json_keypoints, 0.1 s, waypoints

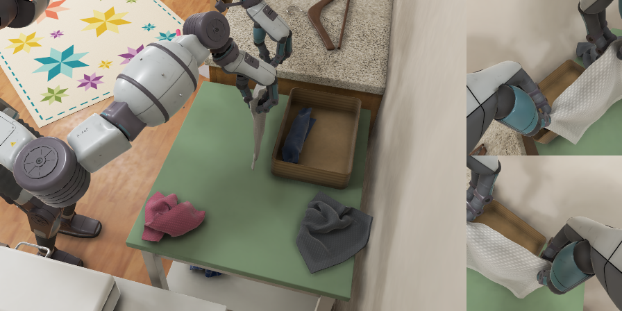R 854 7 269, 0 0 -100, 100 7 0, 0, tips 21 48 152, 30 70 154, 6 69 153. L 857 191 267, 0 0 -100, -98 22 0, 0, tips 21 -52 152, 29 -69 154, 6 -66 153. Camera 1004 -855 1079, -16 63 -76, 97 23 -1
{"right": {"points": [854.0, 6.6, 389.3, 844.1, 6.3, 269.3, 864.3, 7.8, 269.3], "thumb": [21.1, 48.5, 151.6], "index": [29.8, 69.5, 153.7], "middle": [6.4, 68.7, 153.0]}, "left": {"points": [857.5, 191.2, 387.2, 847.1, 193.1, 267.2, 866.7, 188.8, 267.1], "thumb": [20.8, -51.5, 151.8], "index": [28.9, -69.3, 154.5], "middle": [5.6, -66.0, 153.2]}}

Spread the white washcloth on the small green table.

{"right": {"points": [852.9, 5.3, 390.9, 843.4, 5.4, 270.8, 863.3, 6.9, 270.9], "thumb": [22.8, 60.2, 147.7], "index": [29.9, 62.2, 151.2], "middle": [6.6, 66.1, 151.9]}, "left": {"points": [858.0, 191.3, 388.3, 847.7, 193.3, 268.4, 867.2, 188.8, 268.3], "thumb": [24.6, -72.1, 142.9], "index": [29.4, -53.7, 148.2], "middle": [6.5, -60.6, 150.8]}}
